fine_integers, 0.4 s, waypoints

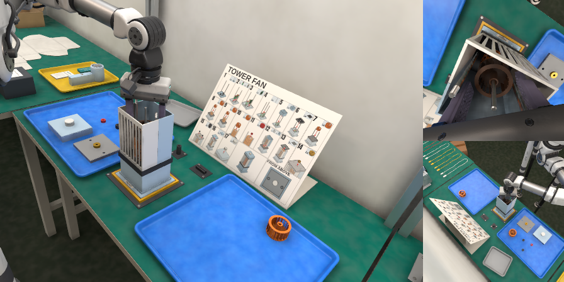R 536 -101 199, 1 0 -100, -49 87 0, 66. Base. Camera 36 -550 607, 74 38 -56, 52 -84 13
53643,-10076,19877,-7998,30294,24,6597,0,0,0

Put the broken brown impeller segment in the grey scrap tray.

53624,-10076,18538,-8029,30286,12,6597,-12,7,0
